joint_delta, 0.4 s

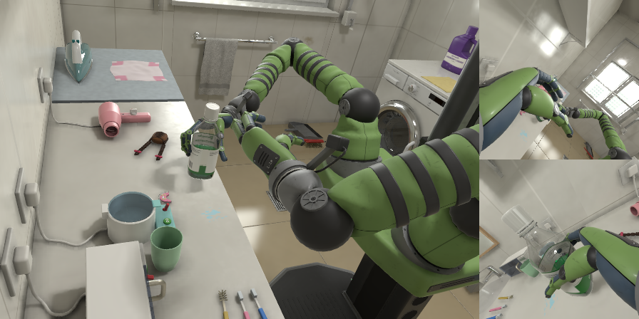R joints 88 65 78 139 7 -16 -28, 540 -202 123, 28 88 -39, 96 -27 10, 81, tips 15 -2 147, 22 94 144, 6 95 144. L joints 13 21 10 102 63 77 -47, 517 96 371, -58 -77 -25, -76 63 -16, 64, tips 15 0 145, 23 -79 144, 6 -79 144. Torso joints 464. Camera 822 614 704, -35 -75 -56, -94 32 15

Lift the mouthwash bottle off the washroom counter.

R400491483416471614469485t502522502i499474497m500484497 L416593541335342580450494t500497500i500501500m500501500
